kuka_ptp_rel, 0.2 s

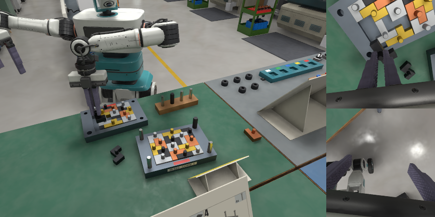R joints 126 73 -95 109 -69 114 -125, 360 -371 218, 0 -1 -100, -26 -97 1, 128. L joints 108 19 -99 93 98 -86 -96, 489 52 113, 17 4 -99, -19 98 0, 13. Torso joints 312. Base. Camera 1079 416 638, -77 -12 -63, -14 99 -2

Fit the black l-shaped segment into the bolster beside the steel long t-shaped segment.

L: PTP_REL {A1 -1.25, A2 -1.88, A3 -0.06, A4 -0.59, A5 -1.14, A6 1.08, A7 -0.92}
L: GRIP(0.0)
